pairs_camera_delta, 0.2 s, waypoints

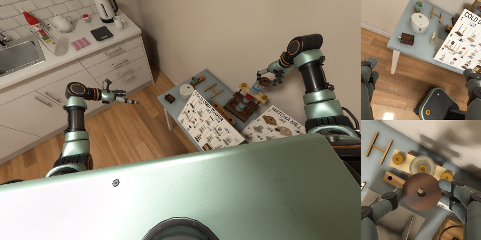R 471 -217 668, 9 23 97, 93 32 -16, 49, tips 0 -33 145, 12 34 147, -12 33 146. L -299 -130 699, 65 -5 76, 69 46 -56, 126, tips 0 75 145, 12 -74 147, -12 -74 147. Base. Camera 890, 0 -43 -90

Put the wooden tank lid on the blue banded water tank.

R: position x=+7 y=-10 z=+9 grip=-15 thumb thumb_x=+0 thumb_y=+16 thumb_z=-4 index index_x=+0 index_y=-12 index_z=-2 middle middle_x=+0 middle_y=-11 middle_z=-2 | L: position x=+0 y=+0 z=+0 | base forward=+0 left=+0 turn_left=+0.0
